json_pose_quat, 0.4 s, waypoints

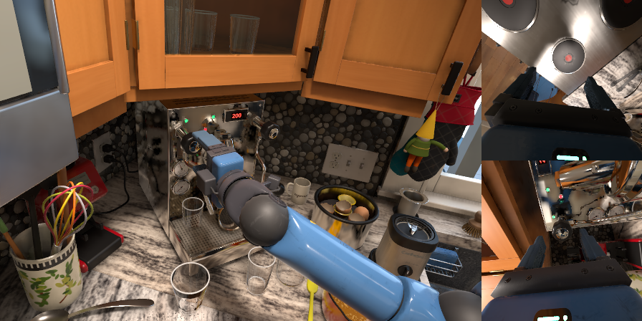R 713 -391 1244, 73 -69 0, -3 -4 -100, 67. L 681 216 1152, 7 -1 -100, 55 -84 5, 94. Camera 520 135 1544, 18 -86 -48, -96 -26 10
{"right": {"position": [0.713, -0.391, 1.244], "rotation": [0.262, -0.296, 0.641, -0.658], "gripper": 0.067}, "left": {"position": [0.681, 0.216, 1.152], "rotation": [0.016, 0.958, 0.285, 0.030], "gripper": 0.094}}

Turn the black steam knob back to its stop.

{"right": {"position": [0.749, -0.428, 1.243], "rotation": [0.361, -0.190, 0.680, -0.610], "gripper": 0.061}, "left": {"position": [0.681, 0.216, 1.151]}}
